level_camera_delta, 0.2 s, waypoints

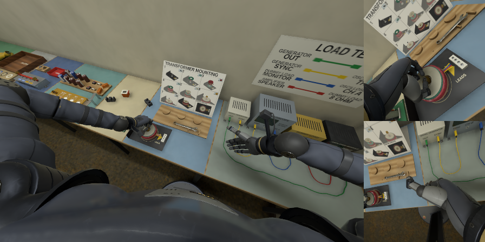R 196 506 193, -81 58 -1, 49 70 52, 30, tips 86 61 87, 21 106 124, 4 107 125, -13 107 121, -29 103 103. L -215 668 367, 0 100 0, -53 0 -85, 8, tips 18 -30 106, 18 -64 108, 6 -43 74, -10 -40 66, -21 -39 59. Base. Head 10 57. Camera 734, 0 84 54, 100 0 0

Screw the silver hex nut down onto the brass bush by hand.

R500500500500500500501t500500500i500499500m500501500r500500500l501501499 L500500500500451500501t500501501i500500500m500500499r500499500l501500499 E499495
